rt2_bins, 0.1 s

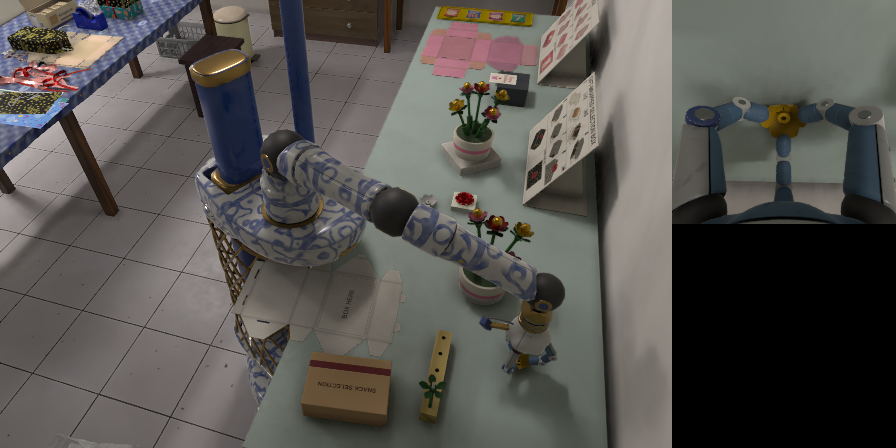R 675 146 19, 1 0 -100, -5 100 0, 36, tips 0 -27 133, 22 13 133, -23 12 133. Base. Camera 886 -538 1085, -55 45 -70, 67 74 -5

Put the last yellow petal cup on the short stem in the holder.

0 128 128 140 128 128 128 217 128 128 128 128 128 128 128 128 128 128 128 128
